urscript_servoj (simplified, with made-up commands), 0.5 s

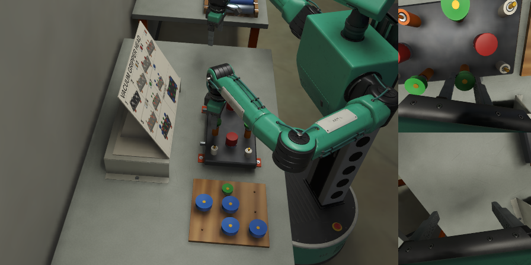R joints 124 83 -108 128 -77 100 -97, 402 -402 170, 0 0 -100, 61 79 0, 110. L joints 96 23 -93 103 96 -89 44, 534 29 102, 0 1 -100, 59 81 0, 36. Torso joints 580. Base. Camera 945 1016 1151, -23 -65 -72, -96 28 5
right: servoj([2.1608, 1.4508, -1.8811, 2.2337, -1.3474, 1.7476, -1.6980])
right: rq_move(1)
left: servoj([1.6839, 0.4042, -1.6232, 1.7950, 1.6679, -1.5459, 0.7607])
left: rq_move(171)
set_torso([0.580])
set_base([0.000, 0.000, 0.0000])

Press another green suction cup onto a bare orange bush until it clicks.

right: rq_move(0)
left: servoj([1.6881, 0.4041, -1.6201, 1.7942, 1.6738, -1.5510, 0.7601])
left: rq_move(137)
set_base([0.000, 0.000, -0.0002])
